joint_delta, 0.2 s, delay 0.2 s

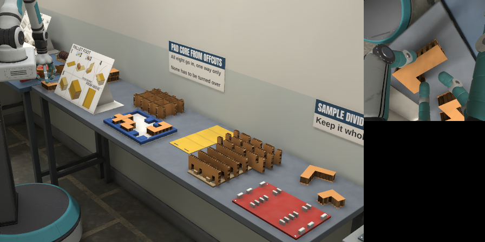R joints -69 31 129 0 20 48, 203 368 62, 0 0 -100, 93 36 0, 48, tips 0 -32 146, 112 -36 130, 19 26 146, -18 25 147, -111 -36 131. Torso joints 752. Base. Camera 209 -2419 976, 26 88 -41, 96 -29 0

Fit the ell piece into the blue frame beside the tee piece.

R503509497503494496500t500501500i502499498m500500500r500500500l497499497 B500500500
